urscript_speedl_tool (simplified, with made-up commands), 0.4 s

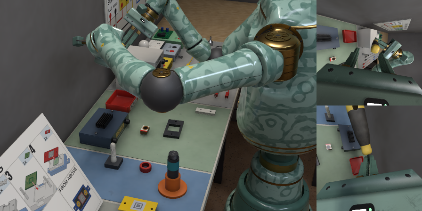R -113 655 1447, -61 72 -33, -79 -54 29, 5. L -131 600 1288, 3 52 85, 36 -80 48, 56. Base. Camera 900, 0 52 85, 100 -1 0

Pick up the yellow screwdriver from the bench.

right: speedl(in_tool([0.000, 0.000, 0.000, 0.00, 0.00, 0.00]), a=5)
right: rq_move(255)
left: speedl(in_tool([-0.006, 0.037, 0.028, -0.17, 0.08, -0.73]), a=5)
left: rq_move(124)
set_base([0.000, 0.000, 0.000])
